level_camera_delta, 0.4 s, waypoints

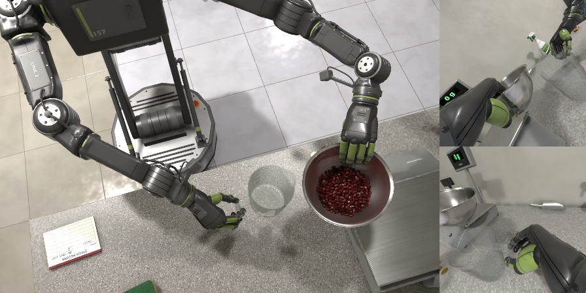R 7 972 227, 68 67 29, 40 -1 -92, 17, tips 15 31 125, 21 62 125, 4 63 125, -12 57 122, -28 59 110. L 274 888 327, -1 86 -51, 35 48 80, 0, tips 16 -37 122, 20 -50 124, 4 -47 124, -12 -50 121, -28 -61 108. Camera 1086, -4 93 38, 100 4 0

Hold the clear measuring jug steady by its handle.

R500500500500500500486t500506498i500499499m500496499r500500500l500500500 L480486504488501467500t502467482i499520489m500508495r501505498l500499500
